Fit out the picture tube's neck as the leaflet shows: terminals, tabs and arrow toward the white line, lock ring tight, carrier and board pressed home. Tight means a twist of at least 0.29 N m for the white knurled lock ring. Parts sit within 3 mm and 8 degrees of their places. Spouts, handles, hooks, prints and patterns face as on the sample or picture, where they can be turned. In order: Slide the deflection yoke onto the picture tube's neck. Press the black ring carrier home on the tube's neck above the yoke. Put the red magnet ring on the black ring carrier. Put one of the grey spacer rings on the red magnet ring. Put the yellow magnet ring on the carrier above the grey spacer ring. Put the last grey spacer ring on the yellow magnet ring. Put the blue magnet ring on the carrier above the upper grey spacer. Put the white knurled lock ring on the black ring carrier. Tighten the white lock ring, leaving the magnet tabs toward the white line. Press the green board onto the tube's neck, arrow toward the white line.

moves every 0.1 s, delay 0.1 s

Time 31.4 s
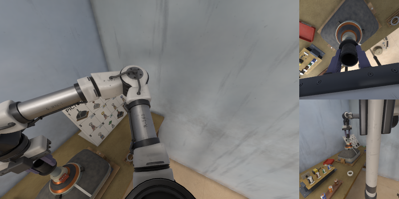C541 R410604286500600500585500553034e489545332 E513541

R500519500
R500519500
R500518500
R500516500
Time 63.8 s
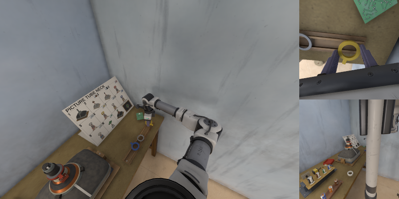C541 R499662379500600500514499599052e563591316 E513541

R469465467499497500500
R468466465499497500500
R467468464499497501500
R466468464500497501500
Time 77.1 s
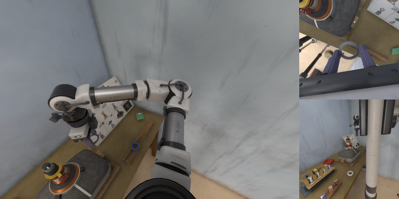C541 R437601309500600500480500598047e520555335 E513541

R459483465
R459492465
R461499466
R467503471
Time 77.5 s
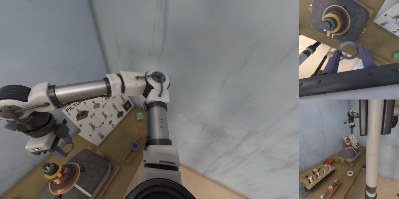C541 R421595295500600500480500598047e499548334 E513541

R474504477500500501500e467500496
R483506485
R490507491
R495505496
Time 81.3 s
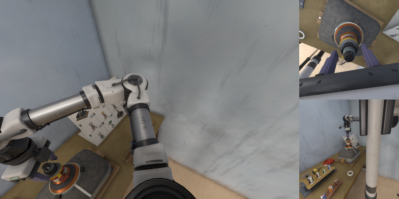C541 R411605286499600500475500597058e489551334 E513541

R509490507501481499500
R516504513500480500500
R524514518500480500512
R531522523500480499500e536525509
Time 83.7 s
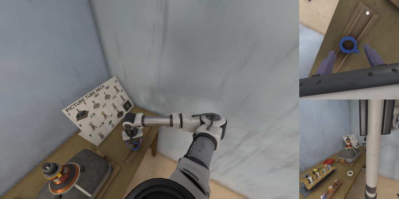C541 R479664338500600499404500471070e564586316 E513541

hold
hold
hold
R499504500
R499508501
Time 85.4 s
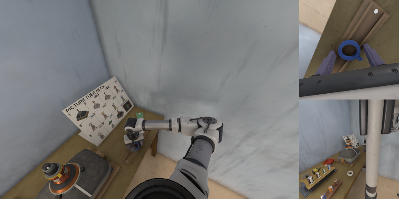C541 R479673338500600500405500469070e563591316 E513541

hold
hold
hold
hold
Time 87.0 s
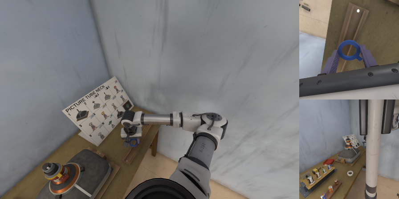C541 R476655336500600500400500501052e564584316 E513541

R490475492500520500500
R489475492500521500500
R488476491500521500500
R488477491500520500500
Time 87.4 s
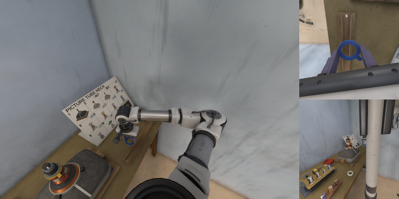C541 R472644333500600500405500530052e561582319 E513541

R487478490500520501500
R486478489500520501500
R485479488500520500500
R485479488500521500500
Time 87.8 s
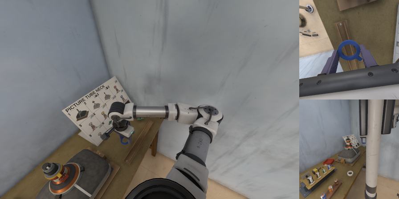C541 R467635329499600500416499555052e557578322 E513541

R484480488500521500500
R484481488500520500500
R483481488500520500500
R483482487500521500500
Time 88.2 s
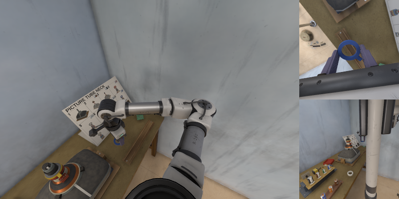C541 R460627324500600500435500576052e550573327 E513541

R483482486500521501500e482491509
R483482486500520501500e479492509
R482483487500520501500e479488508
R481484487500520500500e478486509
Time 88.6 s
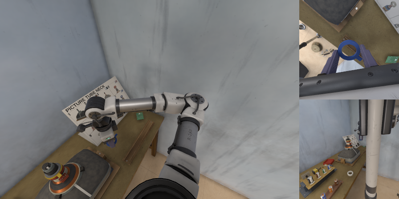C541 R453620318499600501460499592052e542569331 E513541

R482485486500521500500
R481483486500521500500
R481485485500520500500
R481484486500520501500
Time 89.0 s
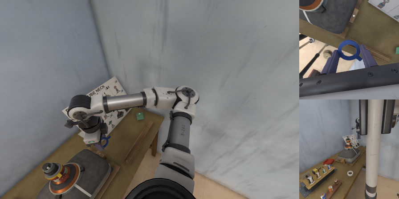C541 R446613313500600501488499599052e532563334 E513541

R481485485500520501500
R481485485500521501500
R481485485500520501500
R481486485500520501500
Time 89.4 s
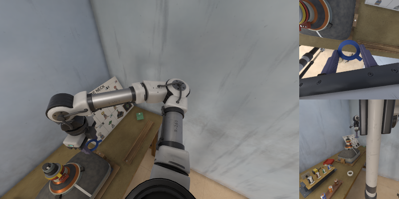C541 R438607307499600501516499599052e523555335 E513541

R481486485500520500500
R480486485500521500500
R480487485500521500500
R480487485500520501500
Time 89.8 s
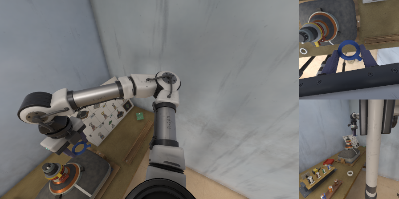C541 R430601301500600501543499590052e513548334 E513541

R480488485499520501500
R479488485500520501500
R479490484500521500500e472494497
R478491484500520501500e470503499
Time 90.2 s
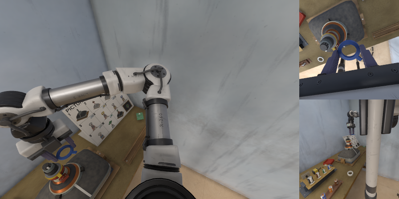C541 R422596294499600502567499574052e502541332 E513541

R478494484500520501500e471502498
R479499485500520501500e474495495
R481505486500519501500e476500496
R488511490500513501500e483511501
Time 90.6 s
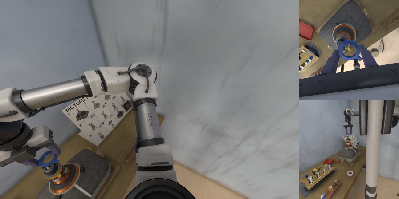C541 R413594288499600502585500552052e491542331 E513541

R494512496500507500500e488515503
R498508499
hold
R500501499
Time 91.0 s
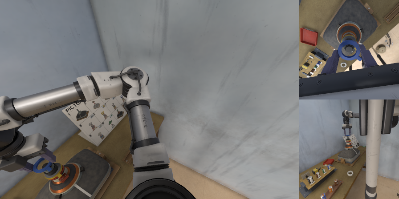C541 R410598286499600502590500544052e488545332 E513541

hold
hold
R501505499504501502500
R501511498509501504500
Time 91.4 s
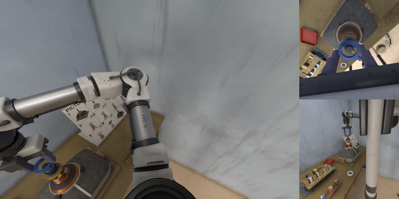C541 R410598286499600502590500544052e488545332 E513541

R501515498511500505500
R501515499509500505500
R501512500505500503500
R500508500
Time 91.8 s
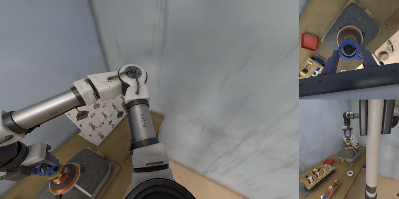C541 R411604285493599515590500543052e488543331 E513541

R499504501
R499502502
R499502502499500499500
R500504501497500498500
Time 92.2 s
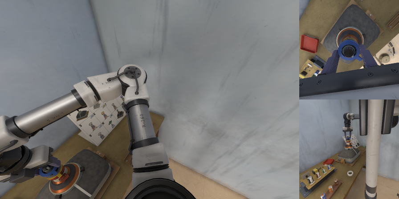C541 R411606286493599515590500544052e488544331 E513541

R500505501492500496500
R500506500488500494500
R500504500490500496500
R500502500496500498500
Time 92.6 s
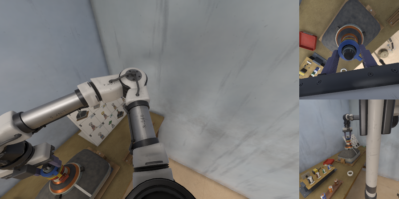C541 R410608286499600503590500544052e488549333 E513541

hold
hold
R500503500
R500506500
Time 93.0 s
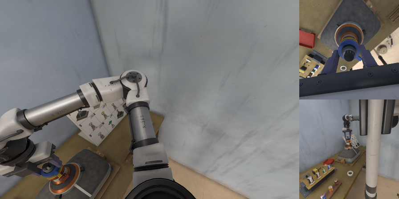C541 R410608286499600502590500544052e488549333 E513541

R500508500
R500507500500500500511
hold
hold
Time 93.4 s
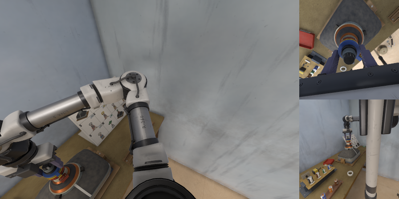C541 R411611286499600502590500544052e488550333 E513541

hold
R500501500
hold
hold
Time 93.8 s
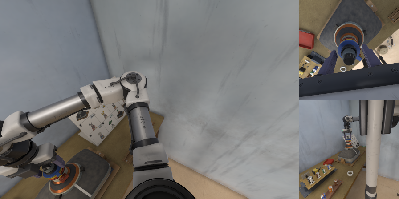C541 R411611286499600502590500543063e488550333 E513541

hold
R500492500
R500484499500499500500
R500473499500495500500
R501468498500490500506e500491497
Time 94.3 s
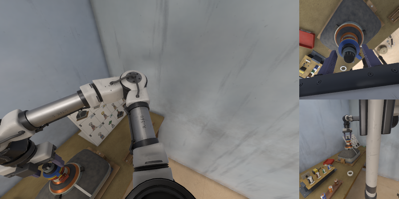C541 R411607286499600502590500544063e488548332 E513541

R501469492500485500500e497493497
R502475484500482499500e491494496
R502482471500481499500e484494494
R503489461500481499500e478495492
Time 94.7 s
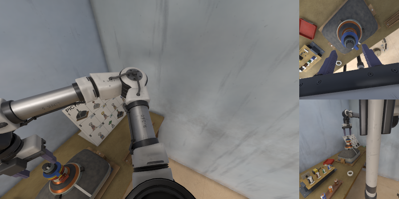C541 R411595281499600501578500563069e485545331 E513541

R503501454500480500500e473499491
R504512452500480500500e470503491
R504523452500481499500e466507490
R504531454500481499500e464512489
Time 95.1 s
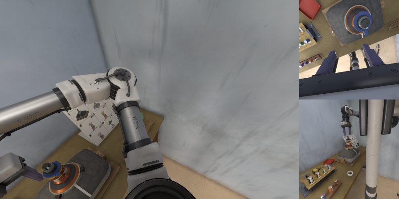C541 R412597263499600502558499581069e473545327 E513541

R503537456499481500500
R503540458499481500500
R503542460499481500500
R503543461499480500500
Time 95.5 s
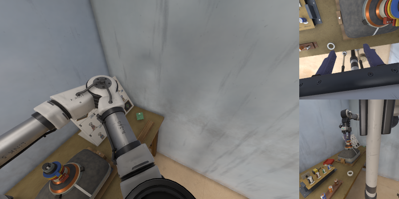C541 R414612245500600501535499594069e458552321 E513541

R503544463499480500500
R504545464499481500500
R503546465500481500500
R503546465500481500500
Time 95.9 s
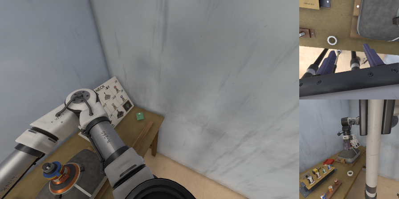C541 R415630230500600501508499600069e444561313 E513541

R502546466499481500500
R503547468499481500500e474530473
R502546471499480500500e478531475
R503544474499480500500
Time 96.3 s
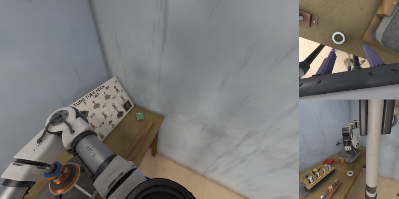C541 R416650217500600501481499598069e433573302 E513541

R502539480499481500500
R501532486500483500500
R500524492500488500500
R500516496500494500500
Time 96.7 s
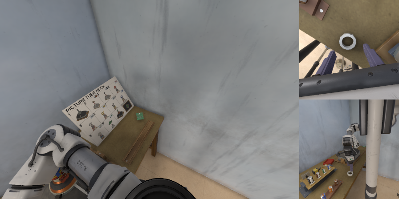C541 R416665209500600500456500590069e429580295 E513541

R501508499
hold
hold
hold
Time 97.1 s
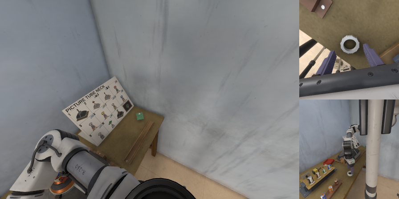C541 R417668209500600500454500589069e428581294 E513541

R499504500
R498508500
R498512501
R499513501
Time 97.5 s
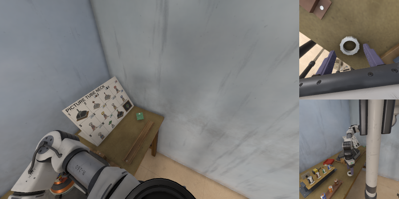C541 R416670209500600500454500589069e428583294 E513541

R500513501
R500511500
R500507500
R500504500
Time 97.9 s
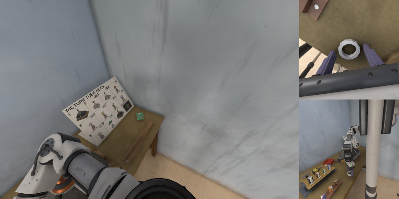C541 R416675209500600500454500589069e429585293 E513541

hold
hold
R500500500500499500471
hold
hold
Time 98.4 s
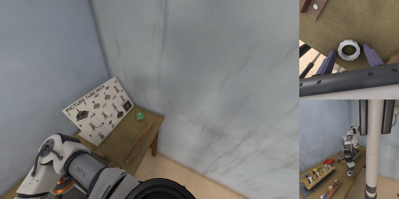C541 R416675209500600500453500588069e428585293 E513541

hold
hold
hold
hold
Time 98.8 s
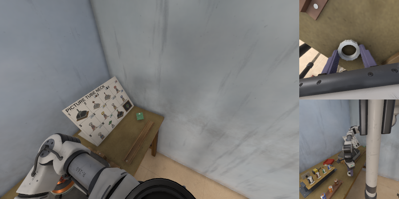C541 R416675209500600500453500588050e428585293 E513541

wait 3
R500493500
R500485500
R499473502500495500500
R499465506500490500500
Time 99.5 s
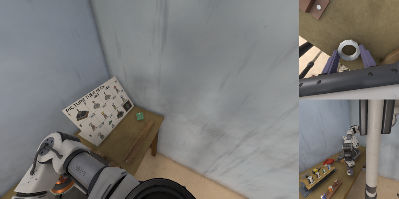C541 R416670209500600500451500587050e429582294 E513541

R499457511500485500500
R499454516500482500500
R498454521500481500500
R498455525500481500500
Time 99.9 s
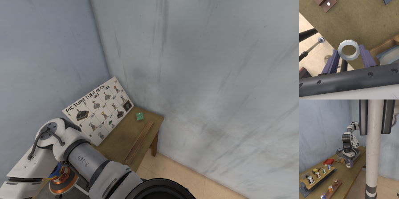C541 R415652215500600500432500574050e433570301 E513541

R498457528500481499500
R498458530500480499500
R498459532500480500500
R497460533500481500500
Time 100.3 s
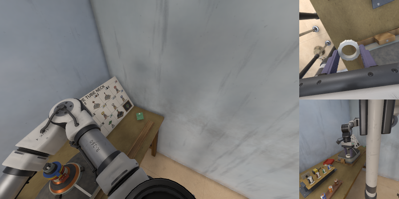C541 R415634227500600499415500552050e444559312 E513541

R497461534501481500500
R497462535501481499500
R497463536500480500500
R497464536500480500500
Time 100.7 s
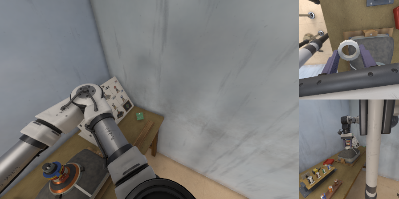C541 R414618241500600499404500528050e457553321 E513541

R497465537500481500500
R497465538501481499500e528499515
R497466540501481499500
R496468541500480500500
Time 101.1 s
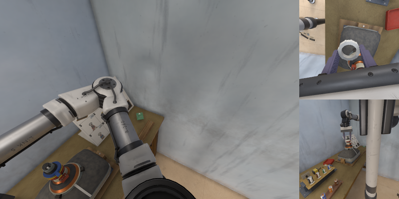C541 R413603257500600499400500501050e469552327 E513541

R496472543500480500500
R496476544500480500500
R497482544501481499500e526492507
R497489541500481500500e525491505
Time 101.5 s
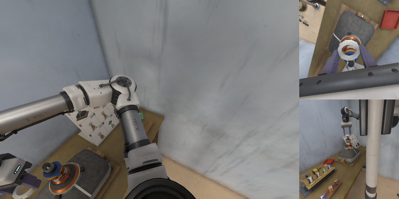C541 R411593274500600499403500474050e480552331 E513541

R497499534501481500500
R498507526500482500500
R499512516500488500500
R499512507500493500500
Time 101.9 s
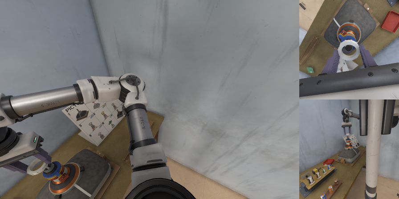C541 R411595285501600498412500453050e486554333 E513541

R500507501
R500503500
hold
hold
